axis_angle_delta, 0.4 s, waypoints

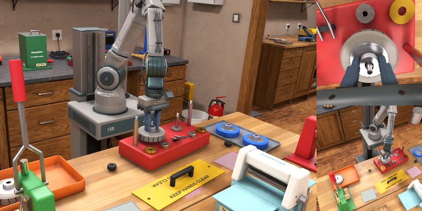R 440 -60 113, 0 -1 -100, 2 -100 1, 31. Base. Camera 1319 -788 599, -72 61 -33, 63 77 7

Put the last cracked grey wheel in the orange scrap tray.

position: 0.0 0.0 2.0; rotation: 0.35 0.33 0.88 0.4; gripper: 0.0
base: 0.0 0.0 0.0
